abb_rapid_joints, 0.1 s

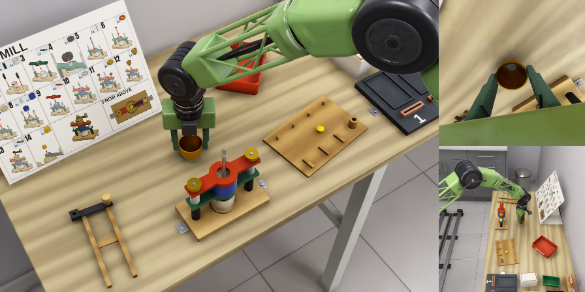R joints -2 57 77 0 47 59, 1028 29 39, 0 0 -100, -84 -54 0, 56. Torso joints 664. Base. Camera 576 704 1099, 30 -53 -79, -87 -50 1
MoveAbsJ [-1.7,56.7,76.6,-0.1,46.7,59.4], vmax, fine, tool0;
g_MoveTo 56.1;
Set_torso [663.6];
Set_base [0.0,0.0,0.0];

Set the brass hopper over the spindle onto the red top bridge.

MoveAbsJ [-1.7,56.5,76.6,-0.1,46.9,59.6], vmax, fine, tool0;
g_MoveTo 50.6;
Set_base [0.1,0.0,0.0];
